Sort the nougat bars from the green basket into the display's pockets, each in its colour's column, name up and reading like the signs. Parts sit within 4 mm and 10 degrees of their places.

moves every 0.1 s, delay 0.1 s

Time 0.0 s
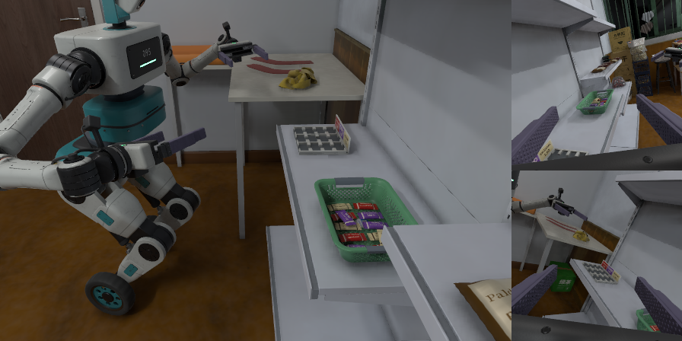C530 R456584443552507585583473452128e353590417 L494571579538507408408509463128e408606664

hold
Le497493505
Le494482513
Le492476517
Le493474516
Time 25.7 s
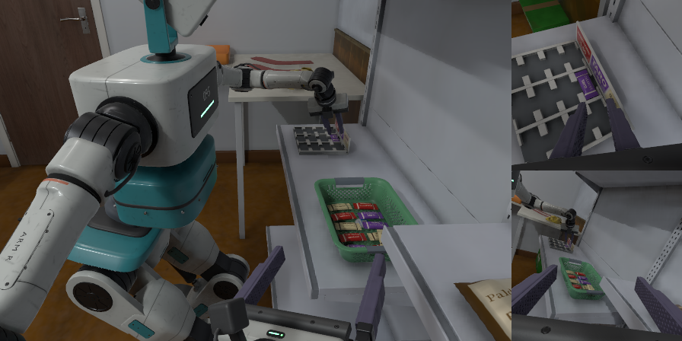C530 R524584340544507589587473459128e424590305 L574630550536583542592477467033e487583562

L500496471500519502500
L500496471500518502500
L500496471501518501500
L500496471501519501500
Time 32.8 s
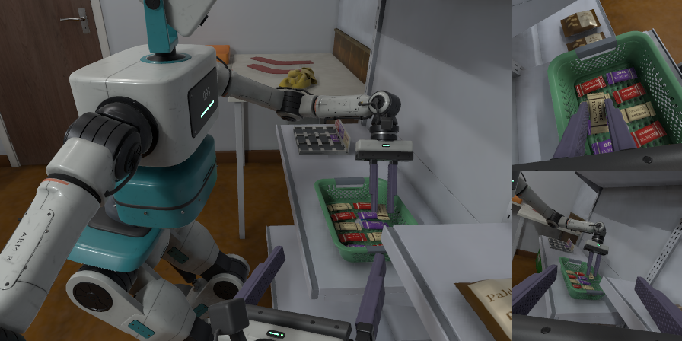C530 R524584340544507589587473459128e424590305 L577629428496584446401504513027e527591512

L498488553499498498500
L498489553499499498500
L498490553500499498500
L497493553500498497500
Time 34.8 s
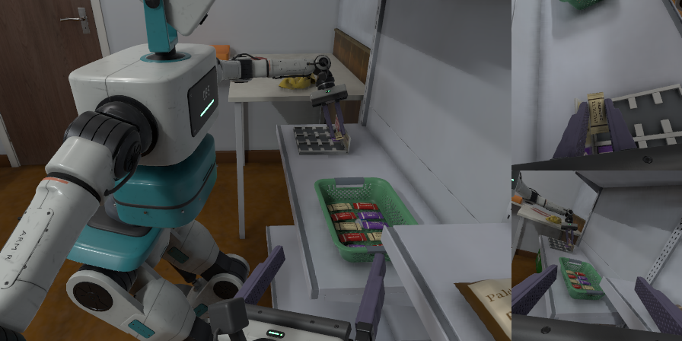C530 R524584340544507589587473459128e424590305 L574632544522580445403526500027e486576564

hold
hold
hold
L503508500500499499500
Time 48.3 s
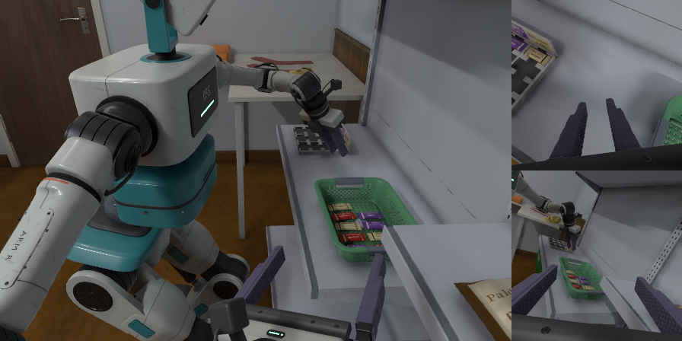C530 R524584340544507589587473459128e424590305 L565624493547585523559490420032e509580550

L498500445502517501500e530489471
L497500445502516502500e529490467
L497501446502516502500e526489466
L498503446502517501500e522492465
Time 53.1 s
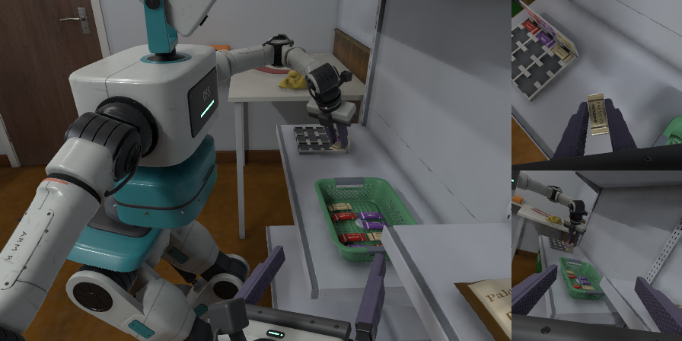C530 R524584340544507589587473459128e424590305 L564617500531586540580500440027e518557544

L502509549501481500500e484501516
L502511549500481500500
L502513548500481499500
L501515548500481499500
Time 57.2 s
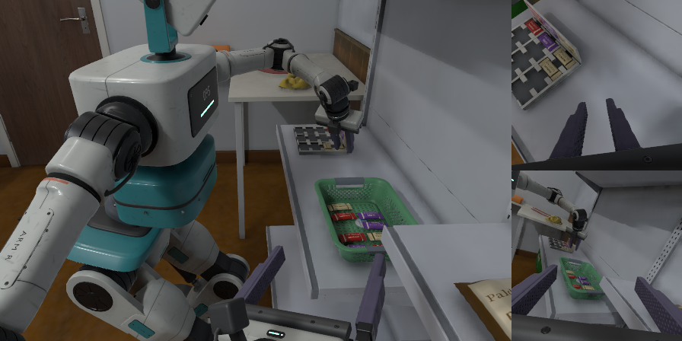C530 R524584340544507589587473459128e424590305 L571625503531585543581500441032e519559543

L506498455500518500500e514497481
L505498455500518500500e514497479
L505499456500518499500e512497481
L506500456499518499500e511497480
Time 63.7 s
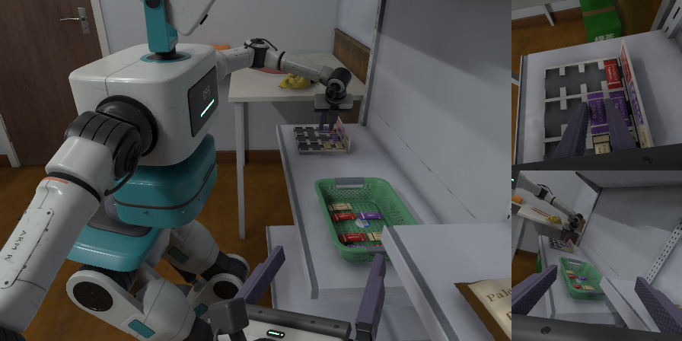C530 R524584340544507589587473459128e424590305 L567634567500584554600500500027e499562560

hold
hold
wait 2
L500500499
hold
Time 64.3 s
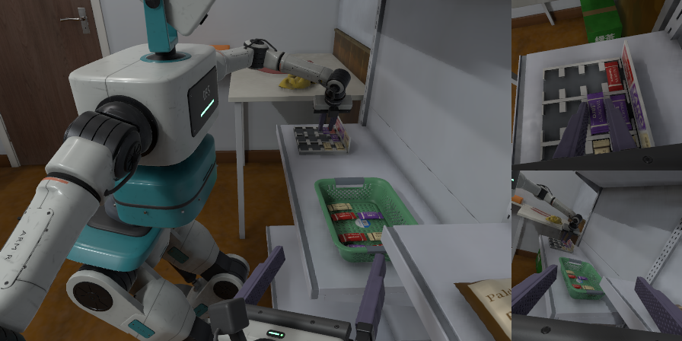C530 R524584340544507589587473459128e424590305 L567634568500584554600500501027e499562560

L500500499
hold
hold
hold
L499507501
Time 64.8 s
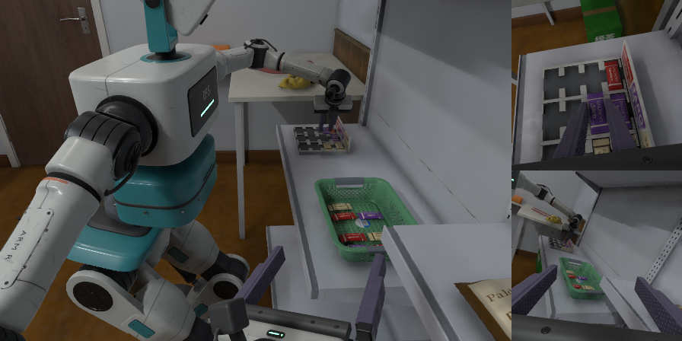C530 R524584340544507589587473459128e424590305 L567634568500584554600500501027e499562560

L498515501501500501500e504500498
L499516501
L501512500
L500509499
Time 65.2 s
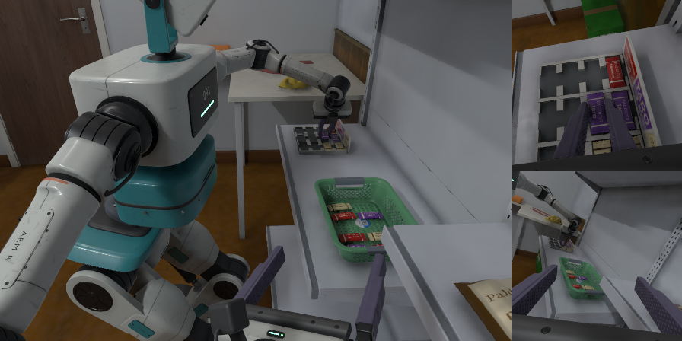C530 R524584340544507589587473459128e424590305 L566640568499584555600501501027e500562559

L500507499500501499514
L499504500500500500505
hold
hold
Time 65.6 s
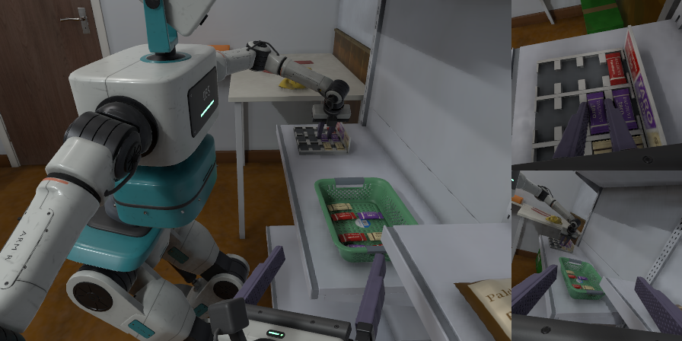C530 R524584340544507589587473459128e424590305 L566642568499584555600500501027e500563559

hold
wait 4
L499499501
hold
L500500500
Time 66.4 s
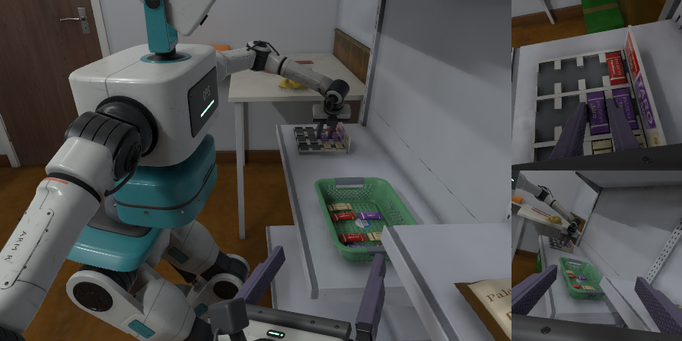C530 R524584340544507589587473459128e424590305 L566642568499584555600501501032e500563559

hold
hold
L500492500
L500484498500501500500
L502479484500504500500
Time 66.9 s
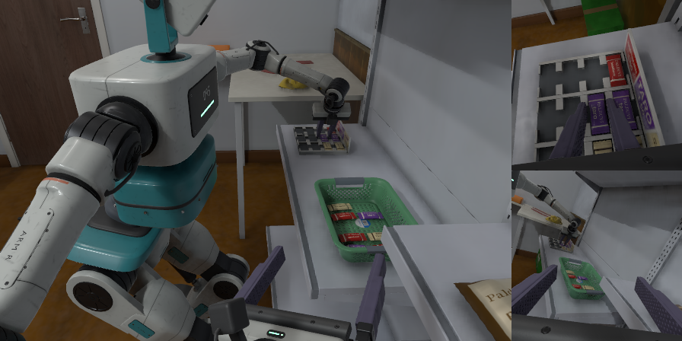C530 R524584340544507589587473459128e424590305 L566640568499584555600500501032e500563559

L503478469500507500500
L504481457500511500500
L506485450500515500500
L506489447500516500500
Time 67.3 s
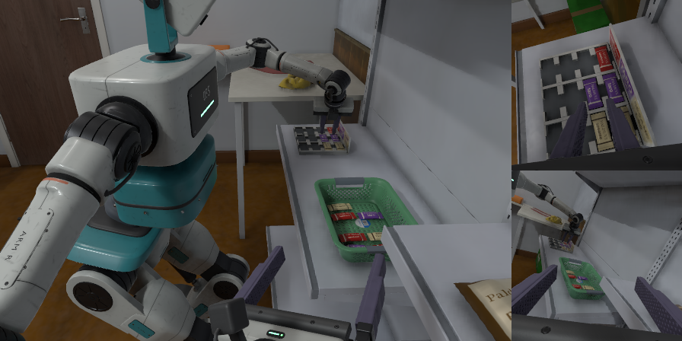C530 R524584340544507589587473459128e424590305 L567631553508584554599500486032e501561559

L505490447500516500500e517495489
L506491447500516500500e518494487
L506492446499517501500
L506494445499517501500
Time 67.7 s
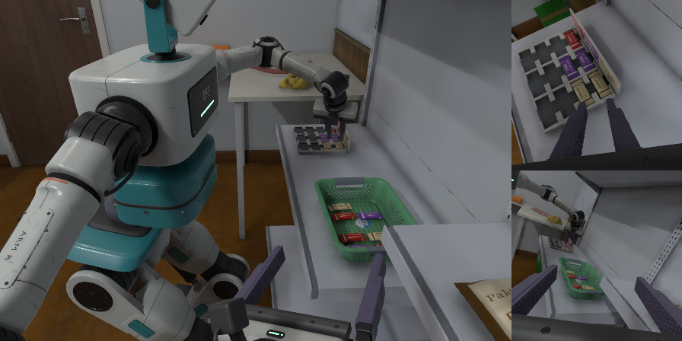C530 R524584340544507589587473459128e424590305 L570627529521583551592500462032e508559554

L505495445500517500500
L505497445500517500500
L506497445500517500500e521496474
L506498445500517500500
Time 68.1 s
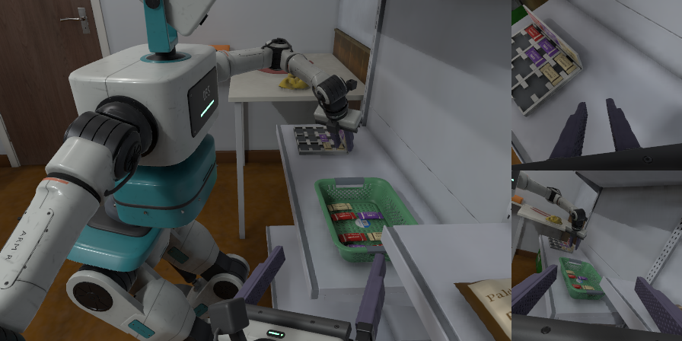C530 R524584340544507589587473459128e424590305 L572624505533584544579500439032e517559545

L506498445499517500500
L506499444499517500500
L506500444499517500500
L506501444500517500500e516498468
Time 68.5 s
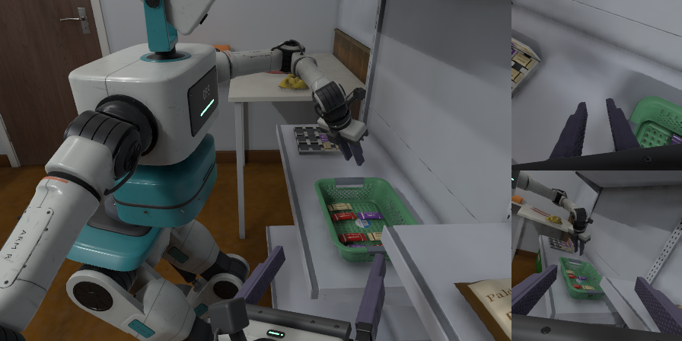C530 R524584340544507589587473459128e424589305 L574624480544584533561500420032e527559532

L506501444500517500500e515498466
L506501444499517500500e512499467
L506501444499517500500
L506502444500518500500
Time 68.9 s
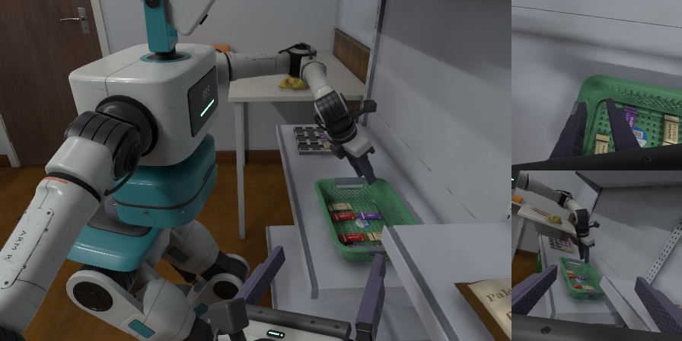C530 R524585340544507589587473459128e424590305 L576624455550584521538500408032e533558516

L506504444499518500500
L506508445499517500500
L506512448499516499500
L504517461499512499500
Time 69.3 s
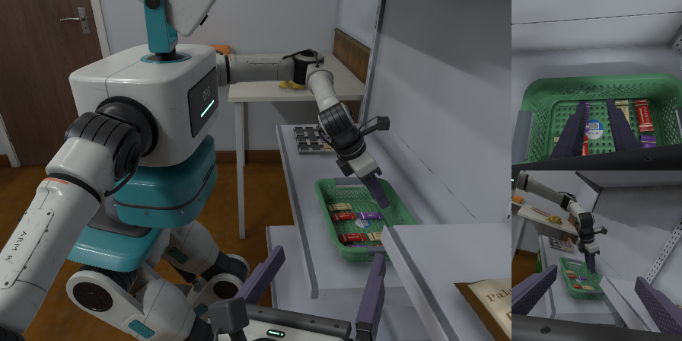C530 R524584340544507589587473459128e424590305 L579627430554584507513500401032e536560501

L502519476499506500500
L501512489
L501504497
hold
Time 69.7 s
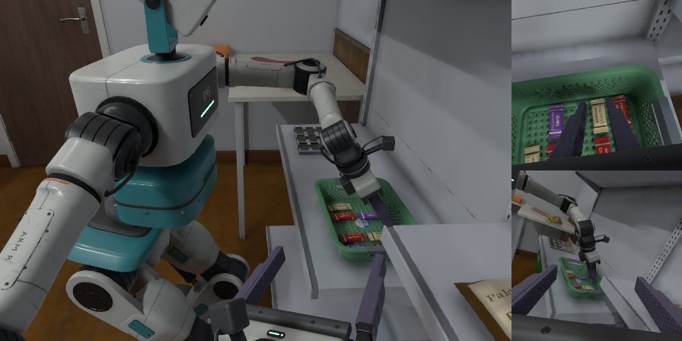C530 R524584340544507589587473459128e424590305 L580633420554584503505500400032e536564493

hold
hold
hold
L499510500e500500498
L499520500e500505496
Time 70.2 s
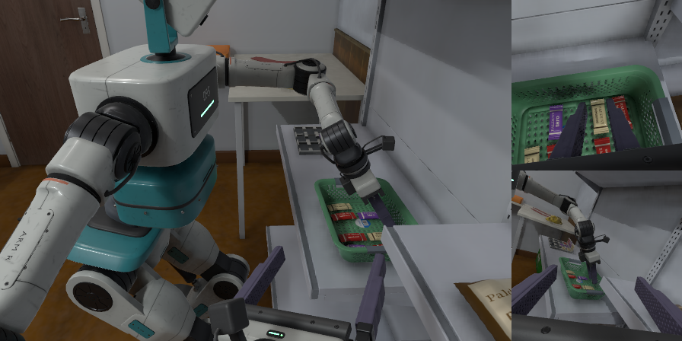C530 R524584340544507589587473459128e424590305 L580633421554584502505500400032e536564493

L500521500e499511498
L500518501
L500513500
L500509500
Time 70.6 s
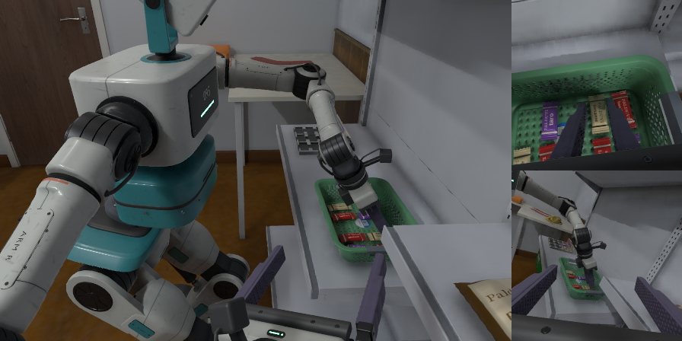C530 R524584340544507589587473459128e424590305 L580641421554584502505500400032e536567492

L500504500
L500501500
hold
L500500500501500499491
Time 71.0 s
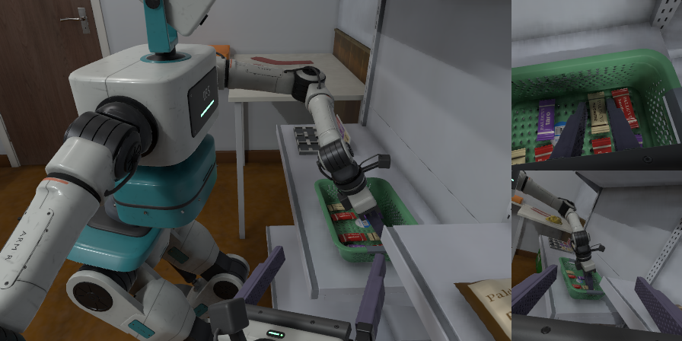C530 R524584340544507589587473459128e424590305 L580644421554584502505500400032e536569492

hold
L500500500500500500500
hold
hold
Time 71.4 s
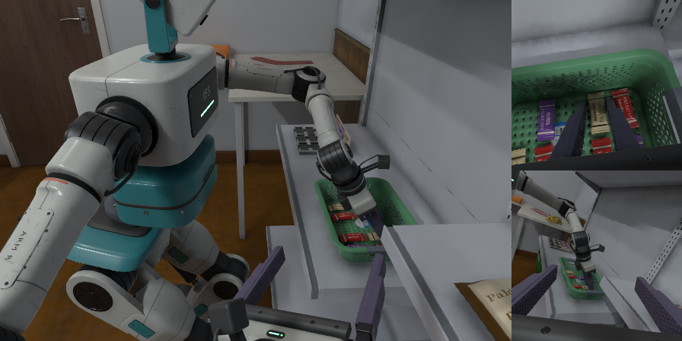C530 R524584340544507589587473459128e424590305 L580644421555583503505500400028e536569491

hold
hold
L500500500500500500495
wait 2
L500492500
L499484502
L497477514500496500500
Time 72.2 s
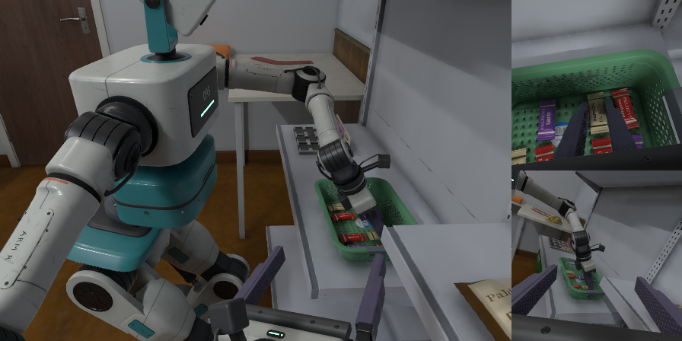C530 R524584340544507589587473459128e424590305 L580642421555584503505500400027e536568492

L494475529500491500500
L492476541500487500500
L491480547500483501500
L491483551501481501500e497488526
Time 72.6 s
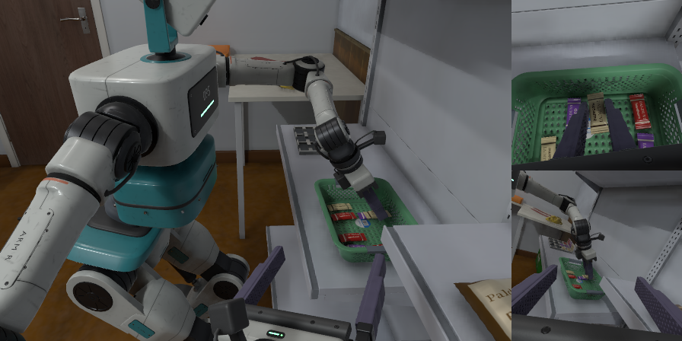C530 R524584340544507589587473459128e424590305 L577632432555583508516499401027e536563500

L490484552501481500500
L489486552501481500500
L489488553500480501500
L490490554500480501500
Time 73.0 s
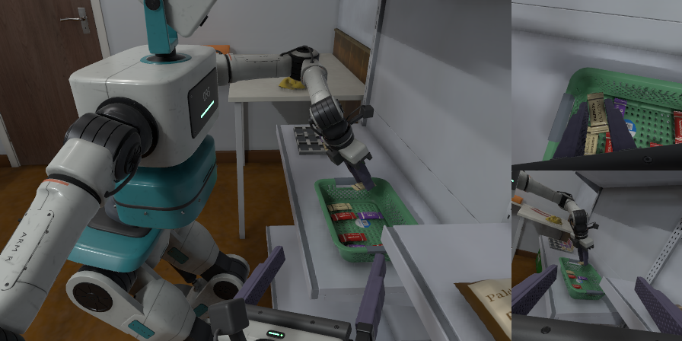C530 R524584340544507589587473459128e424590305 L573625455550583523543499410027e534559513

L490492554501481500500e488493531
L490495554501481500500e487487528
L489497554501481501500e485490529
L489500554501481501500e483496530
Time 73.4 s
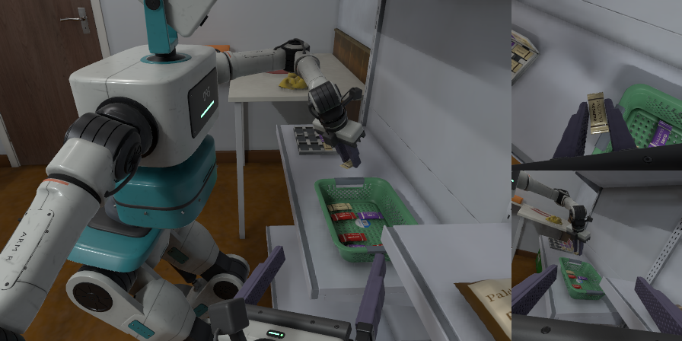C530 R524584340544507589587473459128e424590305 L569621478541584536567499426027e529556528

L489503554500481500500e481502529
L490503553500481500500e479502529
L489505553500481501500
L489507553501481500500
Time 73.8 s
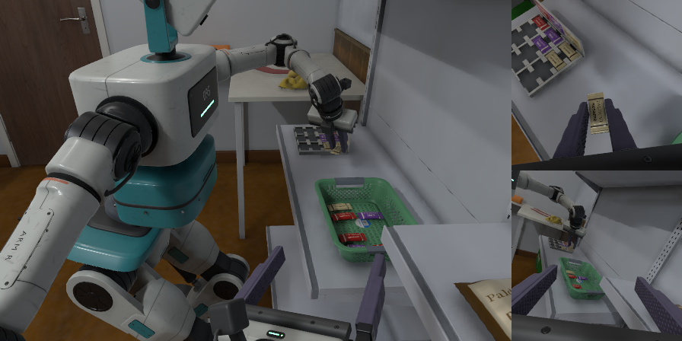C530 R524584340544507589587473459128e424590305 L564622502529584546585499448027e520555541

L490508553501482500500
L490509552501482500500
L490510552500482500500
L490513551500482500500e478502517
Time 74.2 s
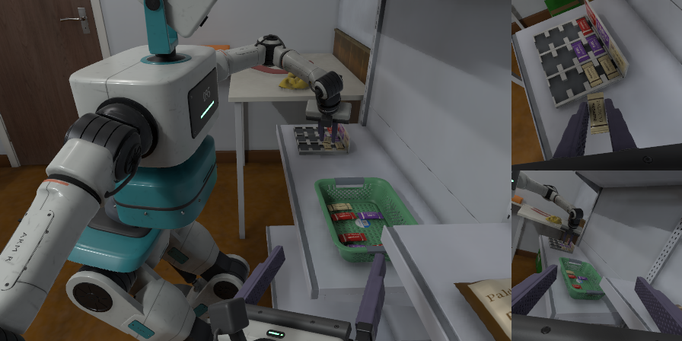C530 R524584340544507589587473459128e424590305 L560625526514584553597500474027e510558552

L491515548500483500500
L493516537501488500500
L495517524501494500500
L498510511
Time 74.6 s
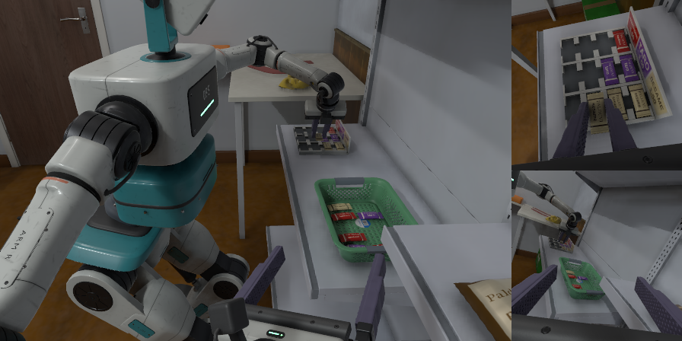C530 R524584340544507589587473459128e424590305 L556632546501584554600500499027e501560559

L499503503
hold
hold
hold
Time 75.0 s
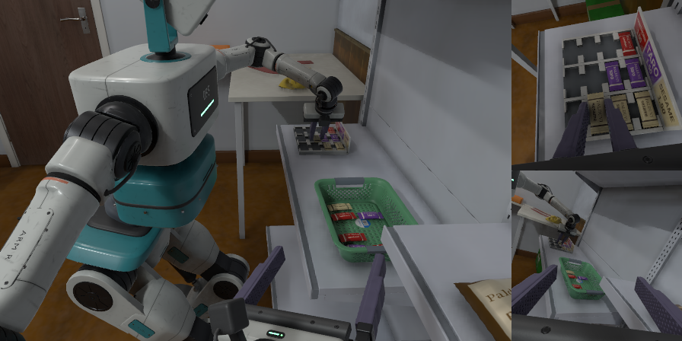C530 R524584340544507589587473459128e424590305 L556635549500584555600500500027e500560559

hold
hold
L501500499
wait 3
L499507500499499500500
L498515500
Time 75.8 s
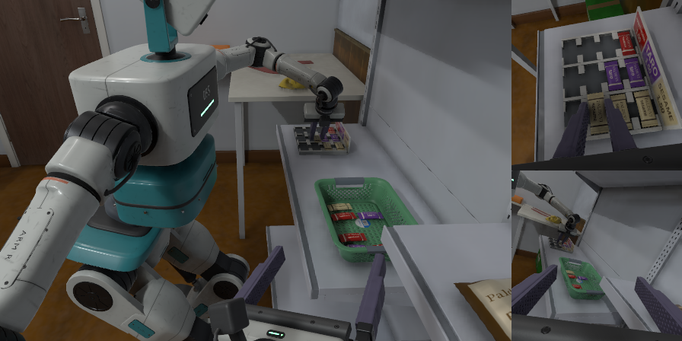C530 R524584340544507589587473459128e424590305 L556635549500584555600500500027e500560559

L498516500
L499512500
L500509500
L500507501500500500515
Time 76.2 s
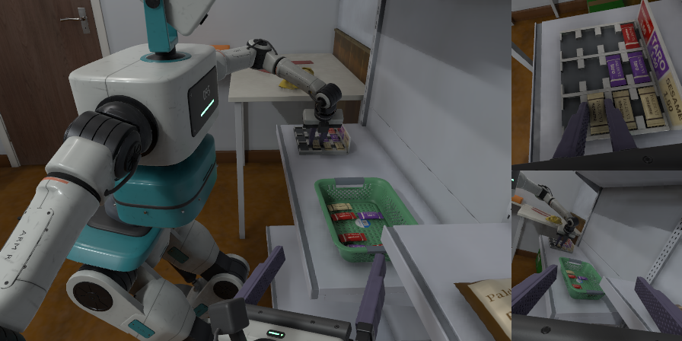C530 R524584340544507589587473459128e424590305 L555641549500584554600500501027e501562559

L499504501500500500505
hold
hold
hold
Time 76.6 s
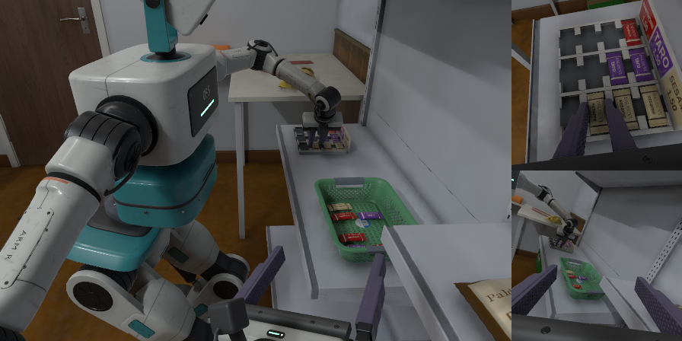C530 R524584340544507589587473459128e424590305 L555643549499584554600500501027e501563559

hold
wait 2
L500492500
L500484497
L502479485500503500500
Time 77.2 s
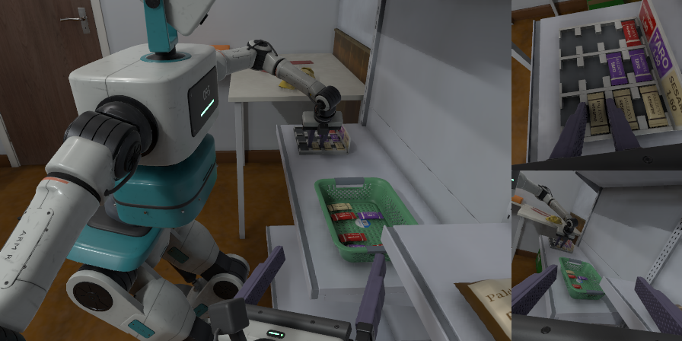C530 R524584340544507589587473459128e424590305 L555641549500584554600500501032e501562559

L506478471500507500500
L508481460500511500500
L509485454500514500506e522493485
L510487451500516500500e523493481
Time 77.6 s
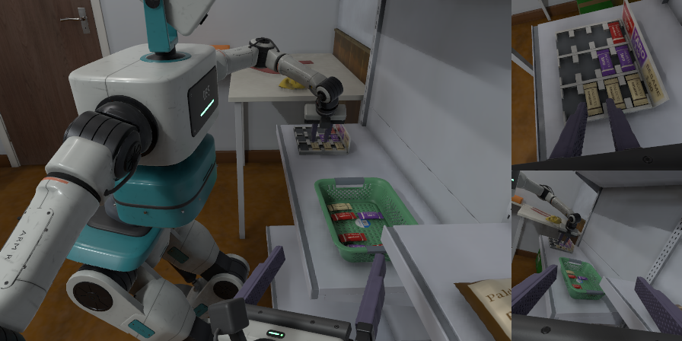C530 R524584340544507589587473459128e424590305 L557632538505584554600500491032e504560556

L510489450500516500500e525496478
L509491450500516501500e525497476
L509492449500516501500e525496474
L510493448500517500500e524496472
